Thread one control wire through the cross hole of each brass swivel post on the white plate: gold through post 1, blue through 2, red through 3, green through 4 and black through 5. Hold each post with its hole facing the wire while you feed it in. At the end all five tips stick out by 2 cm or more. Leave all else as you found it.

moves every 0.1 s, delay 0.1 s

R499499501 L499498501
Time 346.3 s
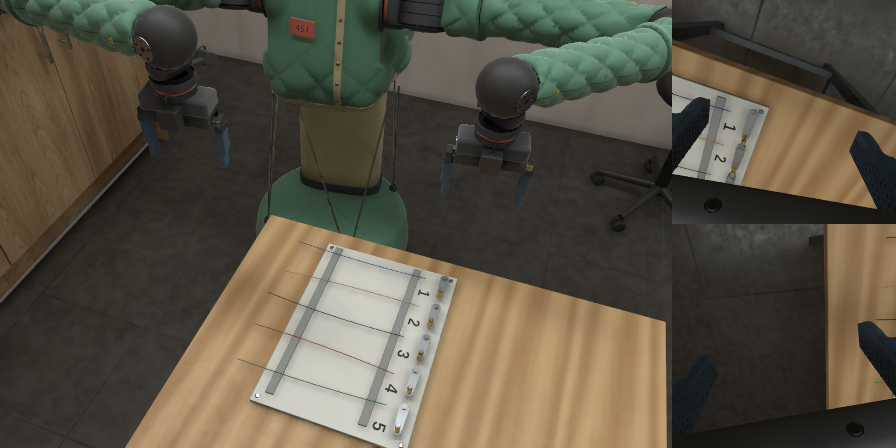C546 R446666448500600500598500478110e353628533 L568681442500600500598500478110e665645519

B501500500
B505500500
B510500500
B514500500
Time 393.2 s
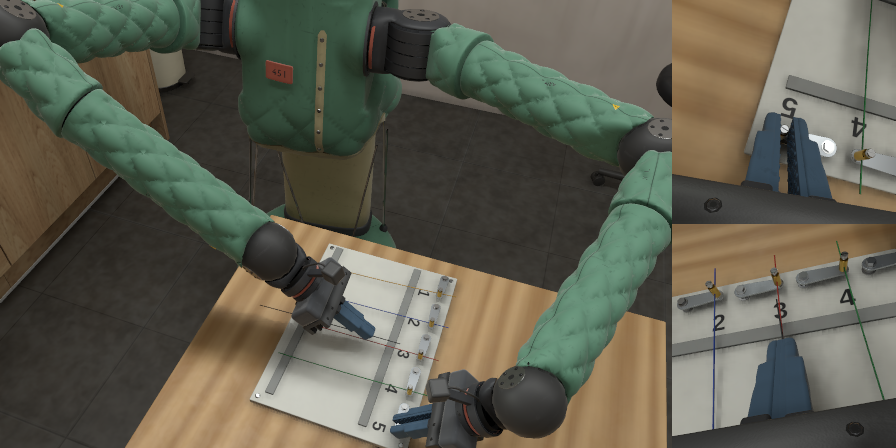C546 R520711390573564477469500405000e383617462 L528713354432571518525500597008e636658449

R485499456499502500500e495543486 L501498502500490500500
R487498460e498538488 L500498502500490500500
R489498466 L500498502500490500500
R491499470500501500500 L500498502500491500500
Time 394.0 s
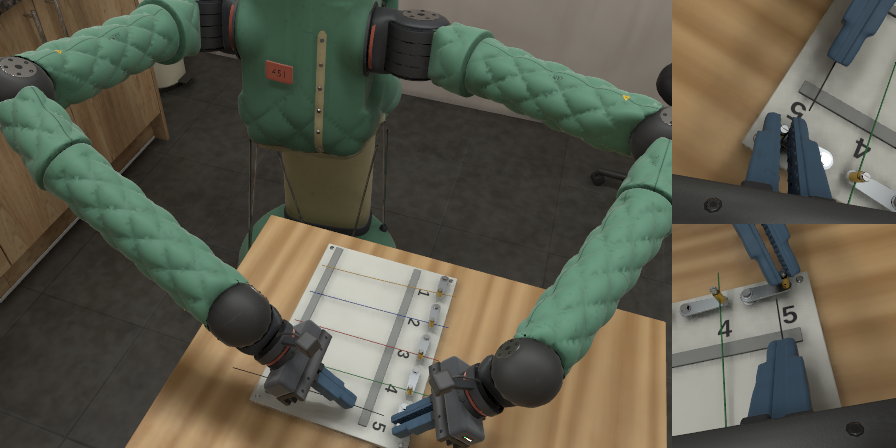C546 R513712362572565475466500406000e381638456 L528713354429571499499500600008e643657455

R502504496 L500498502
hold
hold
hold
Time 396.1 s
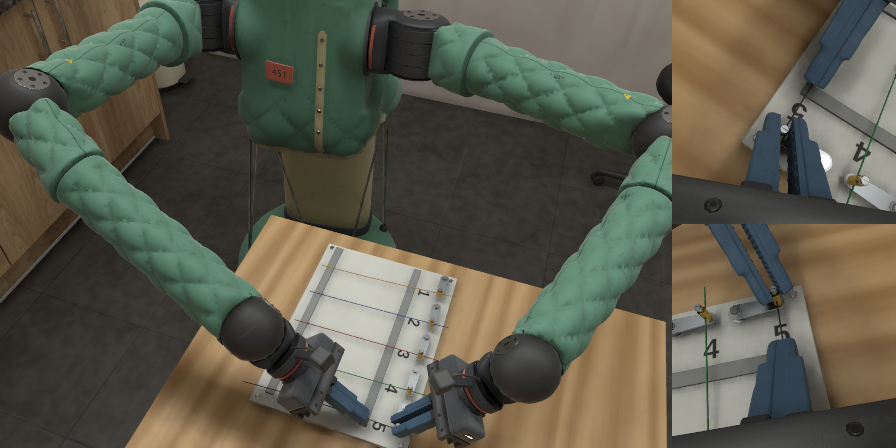C546 R517714358572564474466500406000e386641453 L528713354429571497497500600008e644656456

hold
hold
R502498500
R505498499
R509498498
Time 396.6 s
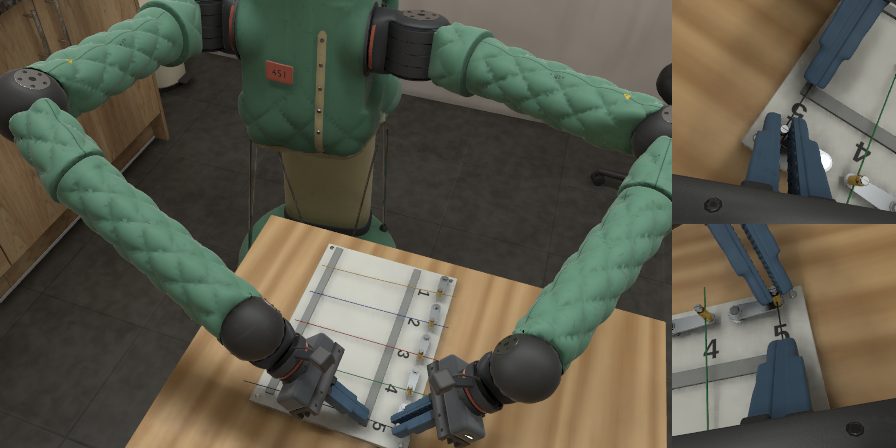C546 R518714358572564474466500406000e386641453 L528713354429571497497500600008e644656456

R510498498
R511498497e517511492
R511498497e517509493
R508498498
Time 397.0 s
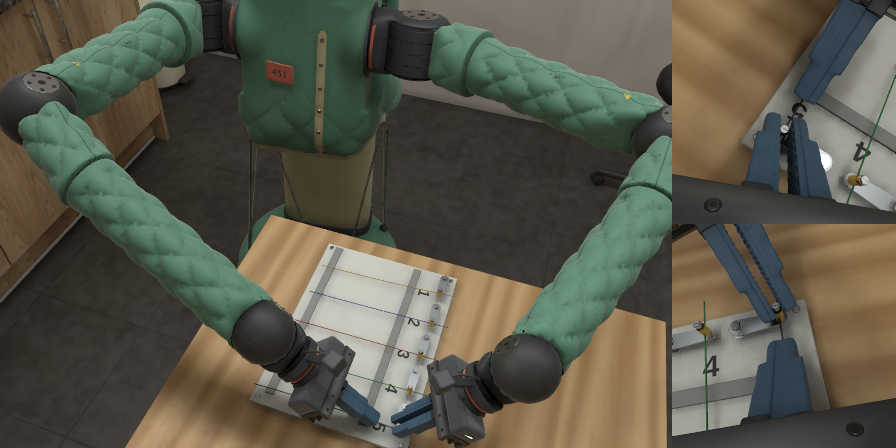C546 R522714357572564474466500406000e390641451 L529713354429571497497500600008e644656456

R504498499
R501497501
hold
R500498501
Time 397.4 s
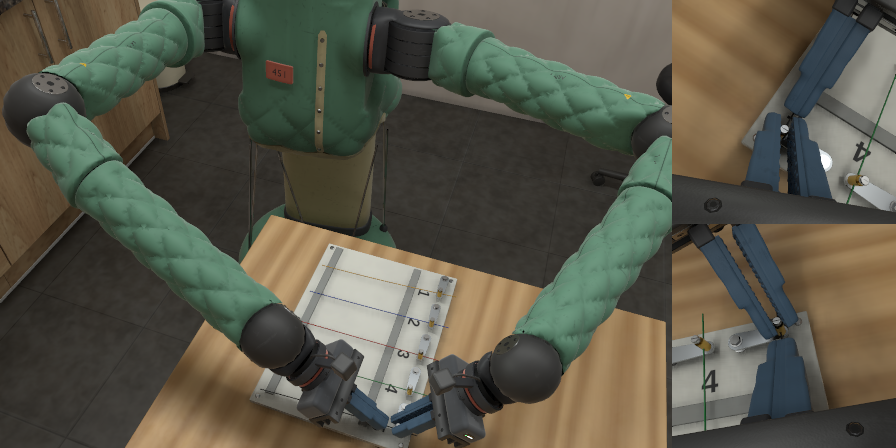C546 R524714356572564474466500406000e393641451 L528713354429571497497500600008e644656456

R500498501
hold
hold
hold
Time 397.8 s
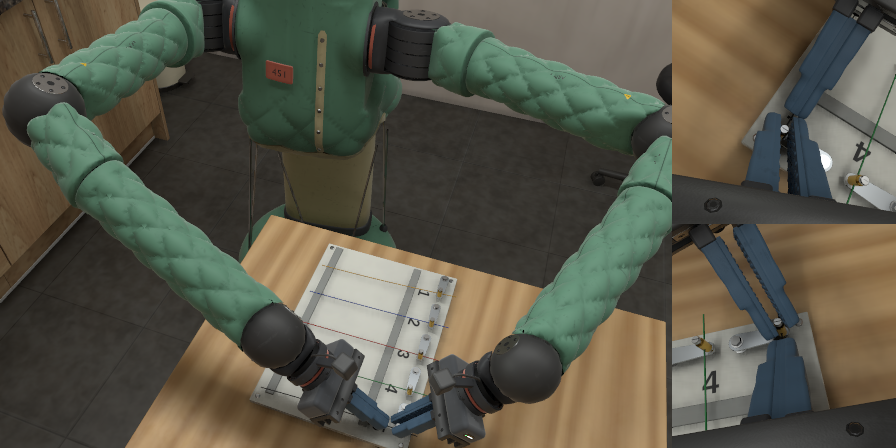C546 R525714356572564474466500406000e393641451 L528713354429571497497500600008e644656456

hold
R500498501500500500514 L500498502500500500510
hold
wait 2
R499498502
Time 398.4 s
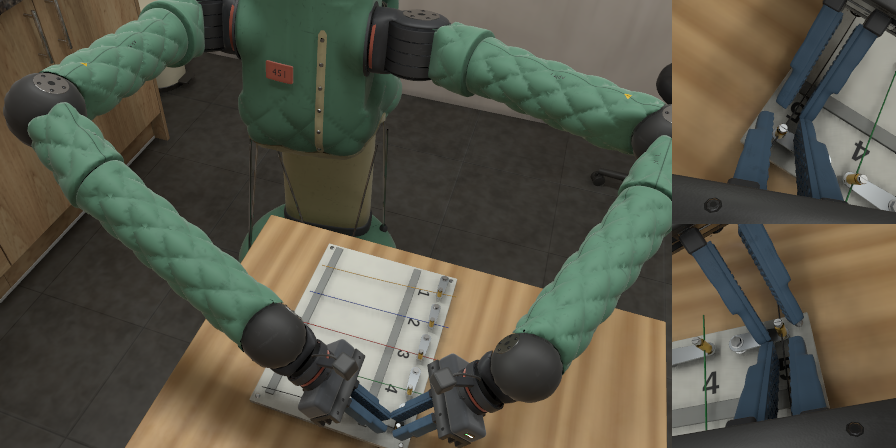C546 R525714356572565474466500406014e393641450 L529713354429571497497500600018e644656456

hold
hold
hold
R497495502 L502495500
R494490503 L505491499
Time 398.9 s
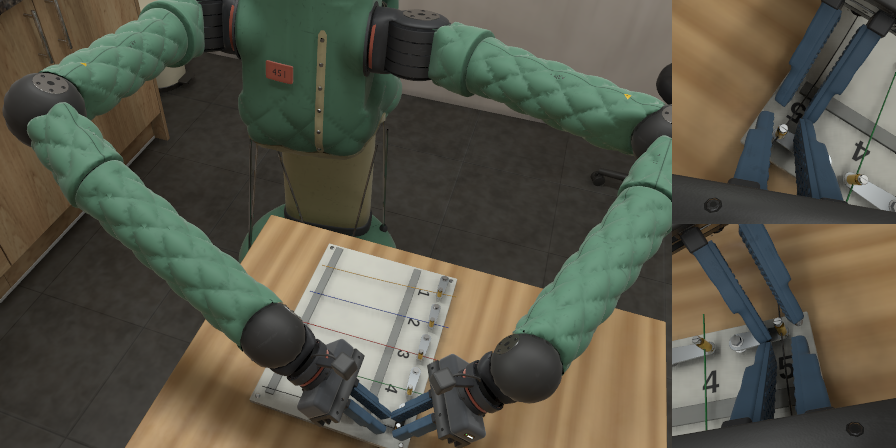C546 R524714356572565474466500406014e393641451 L529714354429571497497500600018e644656456

R489483505 L510483498
R485476507500500500540 L513476497500500499540
R483467507500500500540 L515467496500500499540e498490500
R485462507500500500540 L513462496500500500540
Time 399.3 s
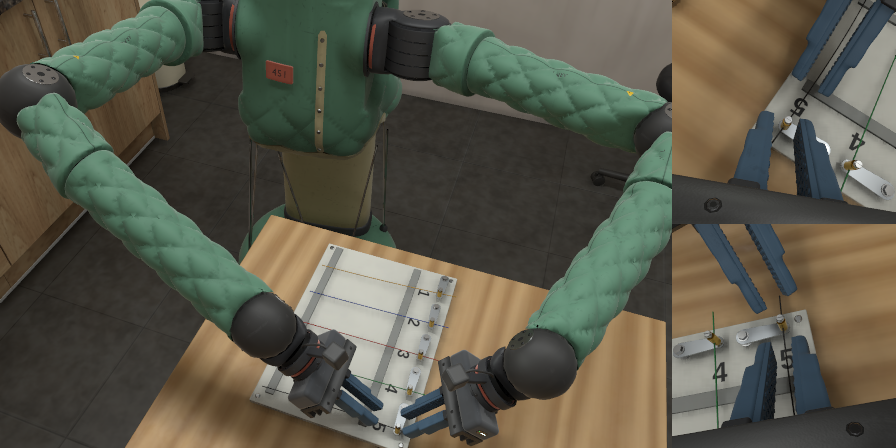C546 R521708357572565474466500406014e389637453 L533708353429571497497500600024e645655457

R487462506499500500535e493488506 L512461496500500500525
R489466505e495492504 L510466497
R491471504e497494503 L508471498
R492478503 L505477499
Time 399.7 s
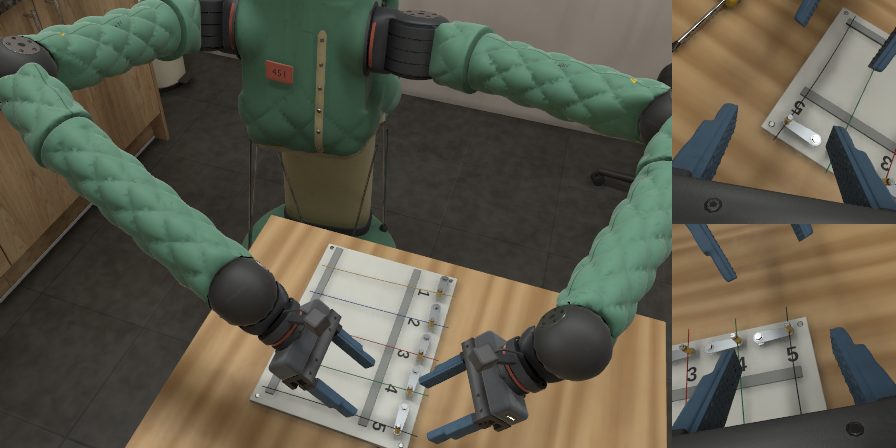C546 R515694359572564474466499406070e383629457 L538693351430571497496500600070e646650459

R495483503 L504483499
R497489502 L502489500
R498494502 L501494501
hold
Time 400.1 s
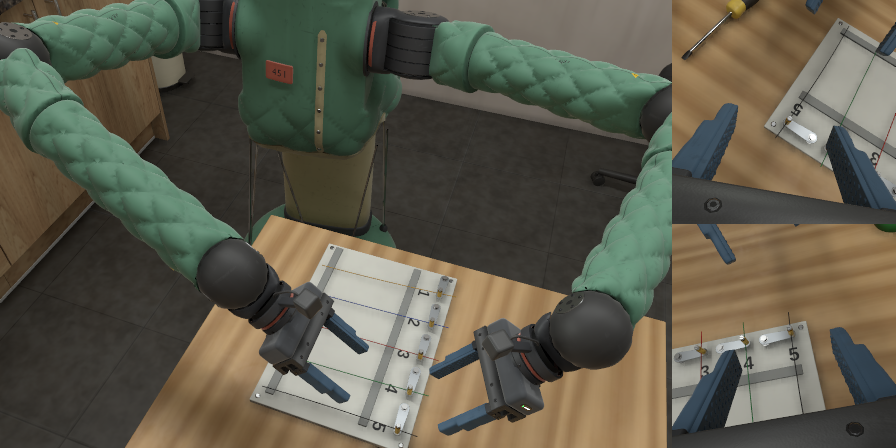C546 R513687360572564474466500406070e382625459 L540686350430571497496500600070e646648460

hold
hold
hold
R499498501 L499498501
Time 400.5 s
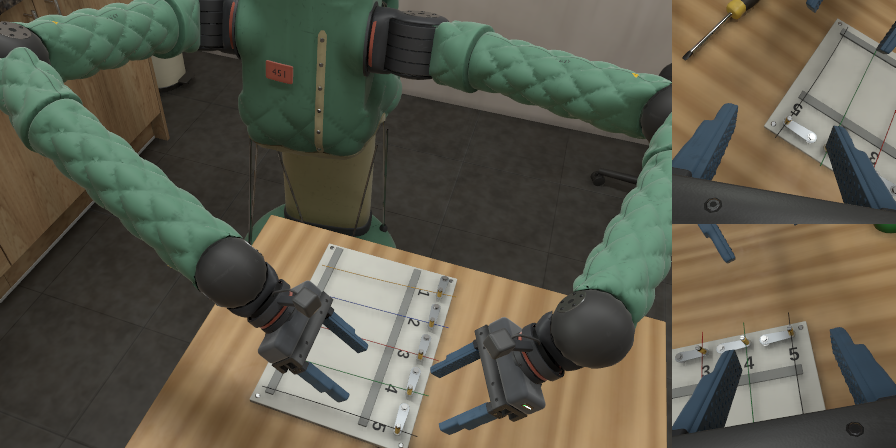C546 R513687360572564474466500406070e381625459 L540686350430571498497500600070e646648460

hold
hold
R499498501
hold
